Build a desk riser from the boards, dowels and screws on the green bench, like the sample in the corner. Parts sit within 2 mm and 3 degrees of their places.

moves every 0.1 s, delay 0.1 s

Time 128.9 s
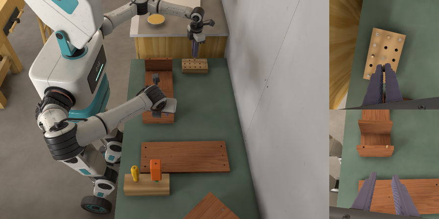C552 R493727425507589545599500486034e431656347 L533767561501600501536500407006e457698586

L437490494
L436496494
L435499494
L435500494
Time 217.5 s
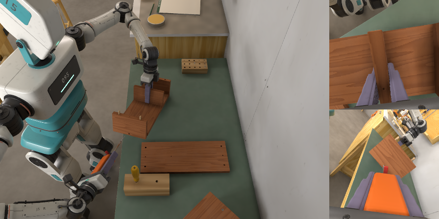C552 R441754392529528591576435496042e355702316 L474781486490596474529528592017e444702568

hold
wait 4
R500499500
hold
R500499500
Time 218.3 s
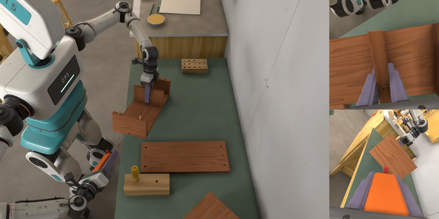C552 R442755393529529591576435496042e356702316 L474781486491596474529528592017e443702568

hold
hold
R504502501
R508505502501500499500
R506504503
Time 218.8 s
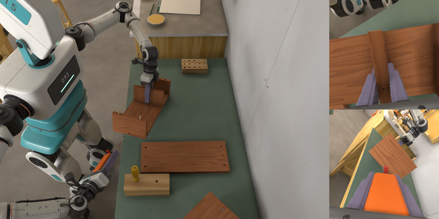C552 R443755394529528591576435496042e359703316 L474781486491596474529528591017e443702568

R502502504
R500500504
R500500504
hold
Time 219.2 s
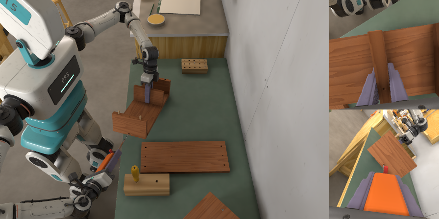C552 R444756395529527592576435495042e360703316 L474781486491596474529528592017e443702568

hold
hold
R500500500
hold
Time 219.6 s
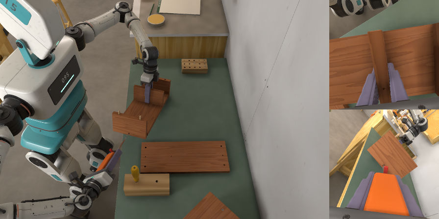C552 R445757396529527592576435495042e360703316 L474781486490596474529528592017e443702568

R500500501
R500501503
R501501504
R501500503
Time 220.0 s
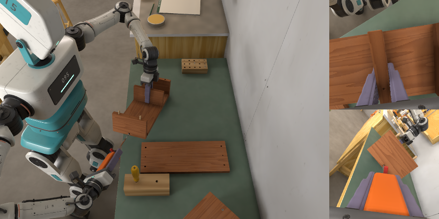C552 R445757397529527592576435495042e361704316 L474781486490596474529528592017e443702568

R500500503
R500501504
hold
hold
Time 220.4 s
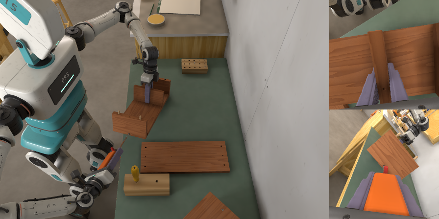C552 R445758398529527592576435495042e362704316 L474781486490596474529528592017e443702568

hold
R500500503
R502502506
R502502509
R502502509
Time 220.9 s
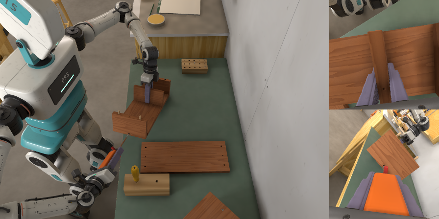C552 R446758400529527592576435495042e363704316 L474781486491596474529528592017e443702568

R502501508 L499495498496500501500
R501501507 L498495496495500501500
R500501506 L497494494494500501500
R499500508500499500500 L496493490493501502500
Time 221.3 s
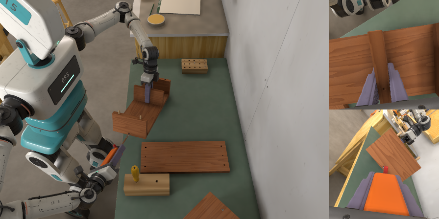C552 R447759403530527591576435495042e365705317 L474781486490596474529528592017e443702568

R499500509 L495493487491501502500
R499501511 L495492485490501502500
R499501512501498501500 L494491485
R499501513 L494491484
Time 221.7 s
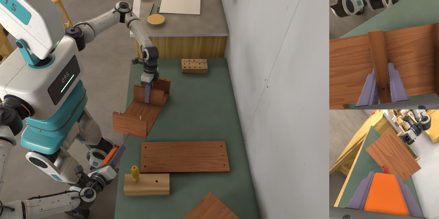C552 R447760403530528591575434495042e365705317 L474781486490596474529528592018e443702568

R499501514 L494491483489501502500
L493491482
R499501515 L493490481489502502500
R499501516 L493490481488502502500
